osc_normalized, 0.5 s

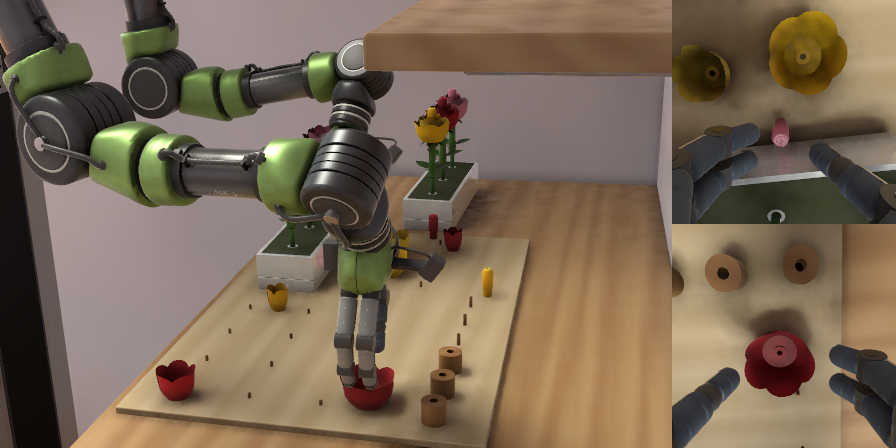R 572 -278 69, -1 0 -100, -1 -100 0, 66, tips 0 -42 146, 12 41 146, -12 41 146. L 447 137 77, 0 0 -100, -21 -98 0, 37, tips 0 27 146, 12 -26 146, -12 -27 147. Base. Camera 797 -1203 546, -25 91 -32, 97 25 -4

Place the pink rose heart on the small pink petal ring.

[0.000, 0.000, 0.000, 0.000, 0.000, 0.000, -0.05, 0.000, 0.000, 0.000, 0.000, 0.000, 0.000, 0.000, 0.000, 0.000, -0.011, 0.007, -0.085, 0.002, -0.006, 0.000, 0.60, 0.000, -0.038, 0.000, 0.000, 0.032, 0.000, 0.000, 0.045, -0.001, 0.000, 0.000, 0.000]
